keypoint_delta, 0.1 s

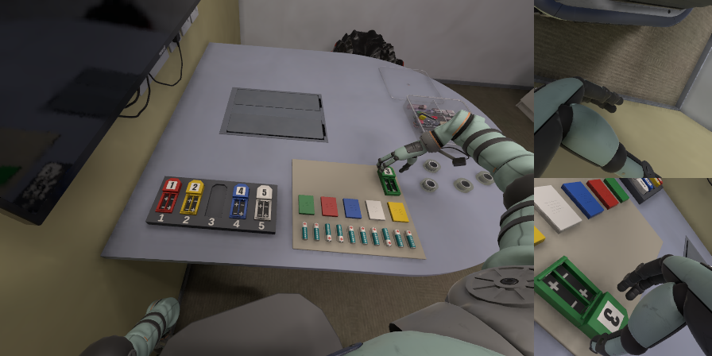R 435 531 425, 0 100 1, -100 0 3, 55, tips 13 6 104, 18 73 105, 3 73 105. L -304 858 -136, -35 5 -94, -20 -98 2, 81, tips 13 10 103, 18 -89 104, 3 -90 105. Base. Head -17 46. Camera 1327, 4 81 58, 100 -5 0

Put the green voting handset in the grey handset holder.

R498502501497500499506500499t500500500i500500500m500500500 L500500500500500500500500500
